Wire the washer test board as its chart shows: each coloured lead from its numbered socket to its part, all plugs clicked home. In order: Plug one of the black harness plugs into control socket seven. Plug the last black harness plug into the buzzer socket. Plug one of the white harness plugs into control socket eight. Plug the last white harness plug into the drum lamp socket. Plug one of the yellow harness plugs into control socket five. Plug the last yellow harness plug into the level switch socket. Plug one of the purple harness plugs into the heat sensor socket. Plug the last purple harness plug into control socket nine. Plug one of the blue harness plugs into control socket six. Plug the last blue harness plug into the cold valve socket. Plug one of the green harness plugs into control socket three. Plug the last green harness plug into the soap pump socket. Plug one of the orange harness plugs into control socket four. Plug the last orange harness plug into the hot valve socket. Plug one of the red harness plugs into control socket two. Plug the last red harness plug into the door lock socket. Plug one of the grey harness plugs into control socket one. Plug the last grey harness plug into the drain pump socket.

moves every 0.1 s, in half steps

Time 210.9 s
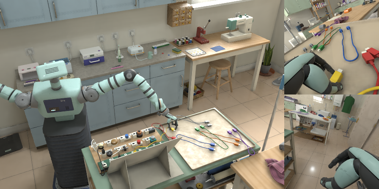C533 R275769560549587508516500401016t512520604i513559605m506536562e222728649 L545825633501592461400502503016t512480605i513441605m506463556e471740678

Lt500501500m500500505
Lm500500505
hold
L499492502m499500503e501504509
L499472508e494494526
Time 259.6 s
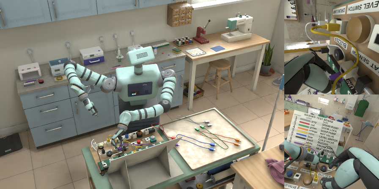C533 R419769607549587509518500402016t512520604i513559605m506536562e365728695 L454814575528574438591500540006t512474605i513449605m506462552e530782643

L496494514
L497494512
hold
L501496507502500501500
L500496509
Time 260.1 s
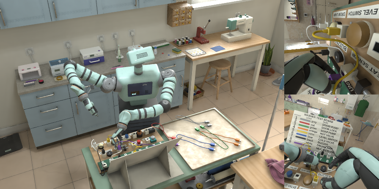C533 R419769607549587509518500402016t512520604i513559605m506536562e365728695 L454814577527574439591500540006t512474605i513449606m506462552e530782643

hold
L501494503
L503492497
L507488494
L507482494
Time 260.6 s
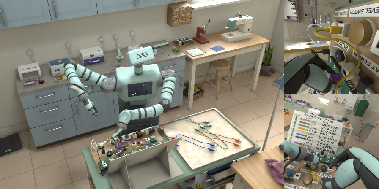C533 R419769607549587509518500402016t512520604i513559605m506537562e365728695 L454813576527574439592500540006t513474605i513449606m506462552e530782643

L503478497
L502482501
hold
L503496503
hold
L503492503t502484494i503516494
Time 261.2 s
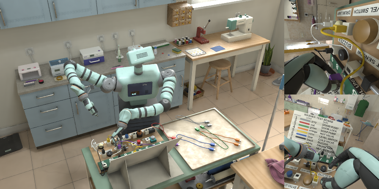C533 R419769607549587509518500402016t512520604i513559605m506536562e365728695 L454810575527575439591499540006t513474605i513449606m506462552e530780642

L501472503t502479492i504520491
L501450503t502479492i504521491
L503424503501500503500t502479492
L503412503502500505500
L503436508511502514500
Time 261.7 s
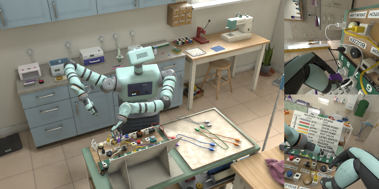C533 R419769607549587509518500402016t512520604i513559605m506536562e365728695 L454795575526575440592501540005t513474604i513449605m506462552e530773641

L503470512519504526500e519490496
L503500512520504533500e529516498
L505526513522502534500
L504548511518502528500
L503564508511502520500
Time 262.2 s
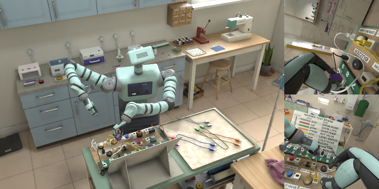C533 R419769607549587509518500402016t512520604i513559605m506537562e365728695 L454799579502589455590518540005t513474604i513449605m506462552e537779641

L502562505504500511500
L500548504
L500526504
L503506503
hold
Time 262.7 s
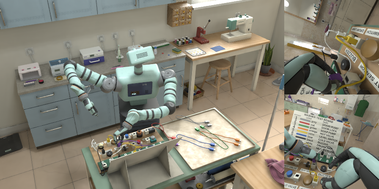C533 R419769607549587509518500402016t512520604i513559605m506536562e365728695 L454810579498590457589521540005t513474604i513449605m506462552e538787643

L503496503502500501500
L501496503
hold
Lt502480493i504520492
L501502503496502500500t501481494i503518493
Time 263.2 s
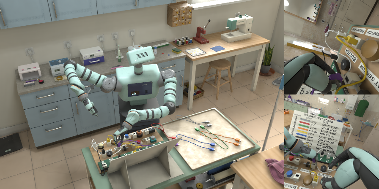C533 R419769607549587509518500402016t512520604i513559605m506536562e365728695 L454810579498590457589521540005t513474604i513449605m506462552e538786643

L502506501493502501500t501483494i503517494
L504506502i503516494
L503506503t502484495i503515494
L503502503t502485495
L505498502i502515495
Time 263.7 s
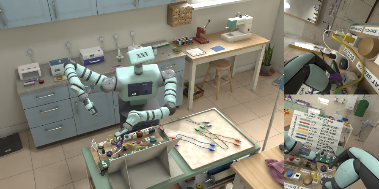C533 R419769607549587509518500402016t512520604i513559605m506536562e365728695 L454812579497589455589523539006t512474605i514449605m506462552e539788643

L507498503501500498500
L505498502502500495500
L499496497506502485500t501486496i502515495
L495496496510504478500
L495496496507502484500
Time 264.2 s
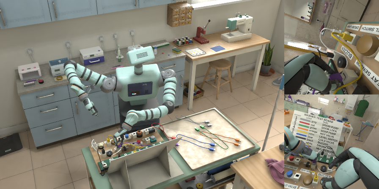C533 R419769607549587509518500402016t512520604i513559605m506536562e365728695 L454812578505591459592512538006t513474605i513448606m506462552e535784642

L498498499502500490500
L501500503494500493500
L499500506485500494500
L499502508482500492500
L497504512480500491500
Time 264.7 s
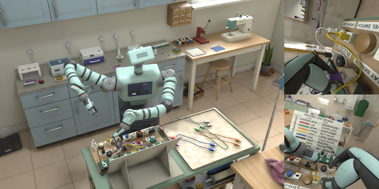C533 R419769607549587509518500402016t512520604i513559605m506536562e365728695 L453813578513587452592507537006t512474605i513449606m506462552e533783642

L497504512480500491500
L500506511484498493500
L501506507491498496500
L501504503496500498500
L502502501
